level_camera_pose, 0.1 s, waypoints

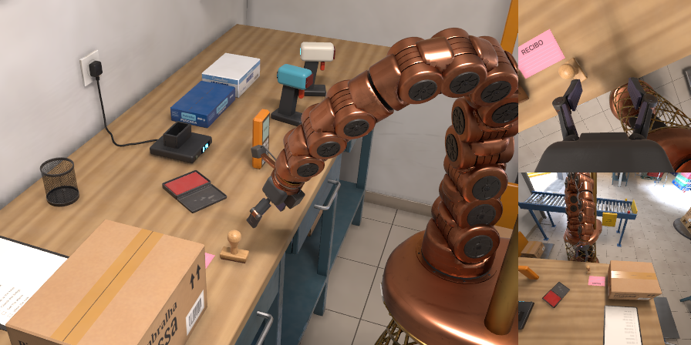R 29 809 1067, -30 90 30, 71 0 71, 76. Camera 910, 1 55 84, 100 -2 0
R507702517470590530571500571076

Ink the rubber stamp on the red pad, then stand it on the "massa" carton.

R502701510470590530571500571076
